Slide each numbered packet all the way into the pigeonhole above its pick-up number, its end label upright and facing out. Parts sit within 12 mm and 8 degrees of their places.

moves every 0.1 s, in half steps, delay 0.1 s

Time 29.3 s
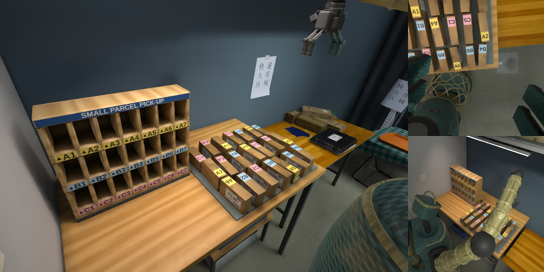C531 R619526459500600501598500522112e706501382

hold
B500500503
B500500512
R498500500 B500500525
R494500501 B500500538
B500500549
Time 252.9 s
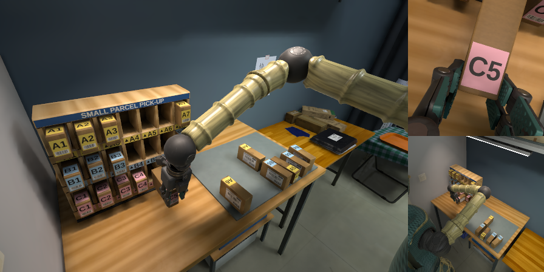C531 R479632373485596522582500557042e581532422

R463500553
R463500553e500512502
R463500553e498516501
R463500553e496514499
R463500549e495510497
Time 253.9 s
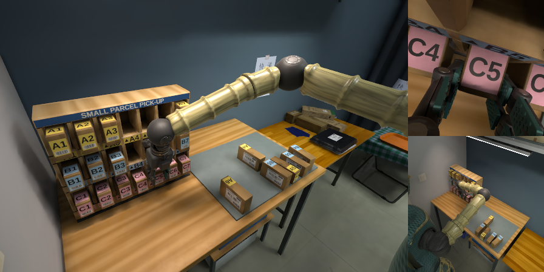C531 R463633395484596522582500557042e579538422

hold
R500500500500500500510
R500500500500500500506
hold
hold
R501500494
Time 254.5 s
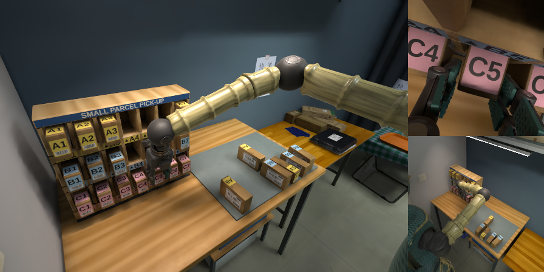C531 R463633395485596522582500557048e579538422

R513500479
R528498461
R538498445e511488507
R548498440500496500500e512490509
R557498460500484500500e528484521
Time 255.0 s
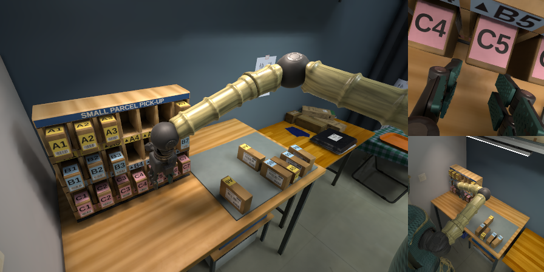C531 R470633386484596522582500558048e581535423

R566494491502468500508e552480539
R578492517503454503500e577478556
R589490534503444505500e601480568
R592488543503440505500e618484572
R592488545503440505500e624490567
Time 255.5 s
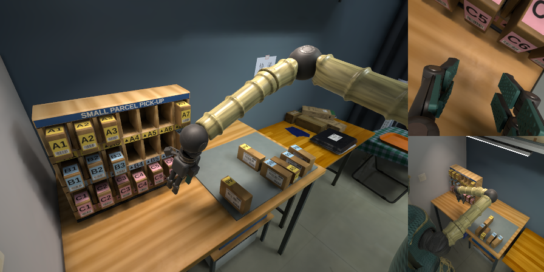C531 R490631387474595517554500584056e603530438

R590490544501440504500e626494559
R588490546501440506500e633500555
R589490548501442506500e635506547
R591490549501442506500e637508539
R585490547499442506500e631510530
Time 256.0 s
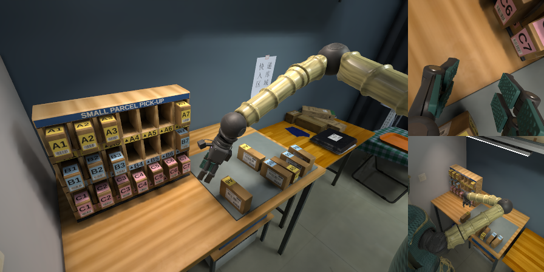C531 R514628400462593501502500600056e639530451

R583490547497442505500e630518523
R581492546497444505500e623528518
R579492546497446505500e613532511
R581494546497444503500e608538506
R579494546497444503500e598546501
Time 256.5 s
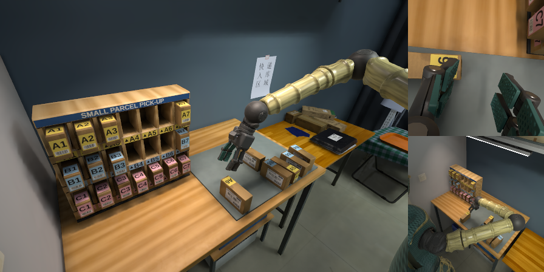C531 R539626414463590477446500584056e671537456

R583494549497444503500e587542496
R584496551495442503500e576532494
R586498552495440503500e562526492
R590498555496440501500e551520492
R590498555496440499500e539512493
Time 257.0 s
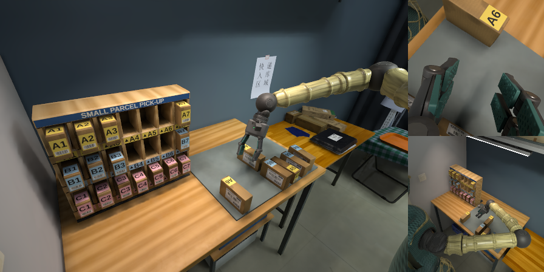C531 R560625427476588459413499549056e693546454

R591500551496438499500e532510493
R590498553496438499500e526506494
R592498553496440499500e520504495
R592496553497438497500e517506496
R592496553497438497500e513504497
